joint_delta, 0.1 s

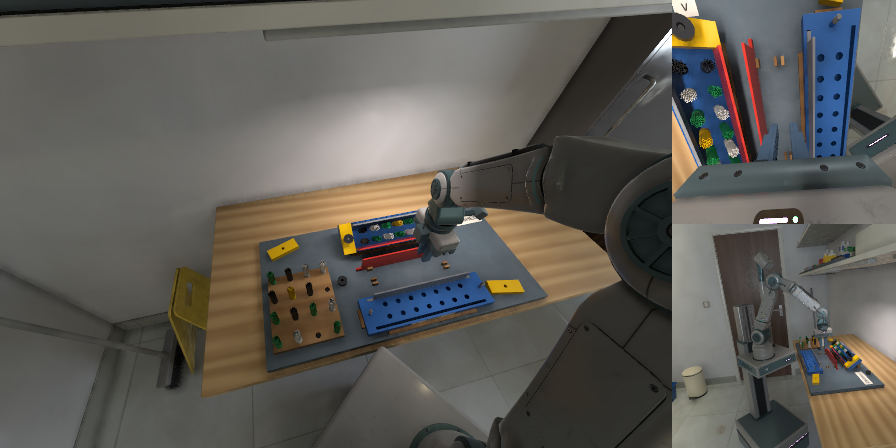R joints -27 18 12 117 -5 46 78, 401 254 125, 0 -1 -100, -59 -80 0, 15. Torso joints 485. Base. Head 40 50. Camera -18 200 671, 49 41 -77, 64 -77 0

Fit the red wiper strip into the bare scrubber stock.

R490540497423494538505500 B500500500
